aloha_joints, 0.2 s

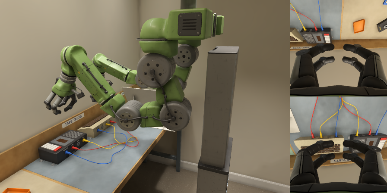R joints -3 17 70 26 65 -146 -26, 599 -143 236, 1 10 -99, 0 99 10, 19, tips 19 -18 131, 18 18 131, -18 18 131, -18 -18 131. L joints 8 -24 92 73 112 157 14, 506 256 342, 42 6 -90, -1 100 6, 20, tips 19 18 131, 18 -18 131, -18 -18 130, -18 18 131. Torso joints 800. Base. Camera -172 844 660, 40 -86 -31, -91 -42 -2
[0.134, -0.417, 1.611, 1.276, 1.949, 2.745, 0.238, 0.16, 0.019, 0.018, 0.131, 0.018, -0.018, 0.131, -0.018, -0.018, 0.130, -0.018, 0.018, 0.131, -0.056, 0.300, 1.217, 0.452, 1.131, -2.548, -0.457, 0.15, 0.019, -0.018, 0.131, 0.018, 0.018, 0.131, -0.018, 0.018, 0.131, -0.018, -0.018, 0.131, 0.800, 0.000, 0.000, 0.000]

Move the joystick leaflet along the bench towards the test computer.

[0.134, -0.417, 1.611, 1.275, 1.949, 2.745, 0.238, 0.16, 0.019, 0.017, 0.131, 0.018, -0.018, 0.131, -0.018, -0.018, 0.131, -0.018, 0.018, 0.131, -0.041, 0.374, 1.332, 0.296, 1.236, -2.636, -0.382, 0.15, 0.019, -0.018, 0.131, 0.018, 0.018, 0.131, -0.018, 0.017, 0.131, -0.018, -0.018, 0.130, 0.800, 0.000, 0.000, 0.000]
